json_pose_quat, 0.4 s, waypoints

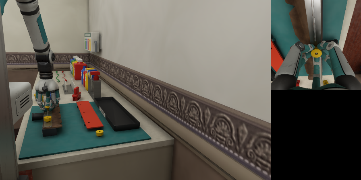R 558 -60 69, 1 0 -100, 72 69 1, 22, tips 0 -20 146, 21 -8 146, 10 17 146, -7 16 146, -17 -6 145. Camera -502 -308 411, 96 -17 -23, -17 -99 3
{"arm": {"position": [0.558, -0.060, 0.069], "rotation": [0.002, 0.391, 0.920, 0.003], "gripper": 0.022, "thumb": [0.000, -0.020, 0.146], "index": [0.021, -0.008, 0.146], "middle": [0.010, 0.017, 0.146], "ring": [-0.007, 0.016, 0.146], "little": [-0.017, -0.006, 0.145]}}

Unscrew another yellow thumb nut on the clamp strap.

{"arm": {"position": [0.556, -0.058, 0.070], "rotation": [0.000, -0.033, 0.999, 0.000], "gripper": 0.007, "thumb": [0.000, 0.005, 0.130], "index": [-0.015, -0.004, 0.122], "middle": [-0.004, -0.016, 0.121], "ring": [0.011, -0.013, 0.120], "little": [0.012, 0.011, 0.122]}}
